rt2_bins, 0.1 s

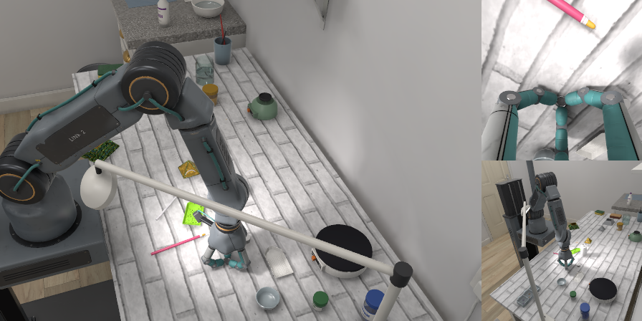R 457 -183 -1, 0 0 -100, 100 9 0, 15, tips 0 -17 132, 13 7 132, -13 7 132. Camera 211 -840 1003, 28 68 -68, 94 -35 4

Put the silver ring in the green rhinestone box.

0 128 128 128 128 128 128 254 128 128 128 128 128 128 128 128 128
